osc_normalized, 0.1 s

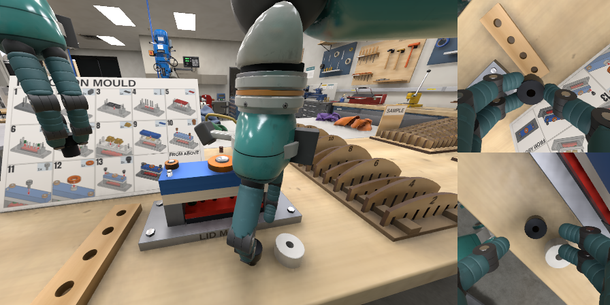R 351 -5 918, 0 1 -100, 95 -31 0, 48, tips 0 -33 145, 12 32 147, -12 32 146. L 369 252 1030, 0 1 -100, 45 89 1, 16, tips 0 16 145, 12 -17 145, -12 -17 146. Base. Head 7 22. Camera 200 11 1080, 92 11 -37, 12 -99 0

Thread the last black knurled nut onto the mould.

[0.002, 0.002, -0.061, 0.000, 0.000, 0.000, 0.38, 0.000, 0.000, 0.000, 0.000, 0.000, 0.000, 0.000, 0.000, 0.000, 0.000, 0.000, 0.000, 0.000, 0.000, 0.000, 0.98, 0.000, 0.000, 0.000, 0.000, 0.000, 0.000, 0.000, 0.000, 0.000, 0.000, 0.000, 0.000, 0.000, 0.000]
